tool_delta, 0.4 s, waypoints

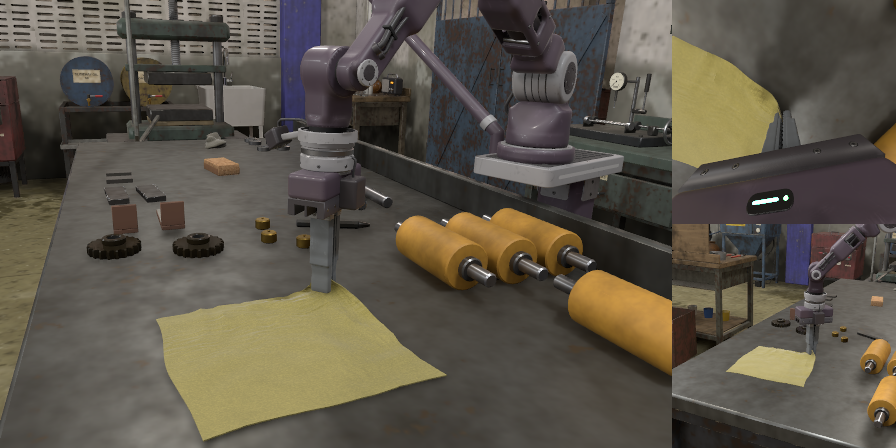R -9 268 648, -1 100 -1, 40 1 92, 2. Camera 301, 1 29 96, 100 -2 0

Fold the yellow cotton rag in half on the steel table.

R493501484510506474503
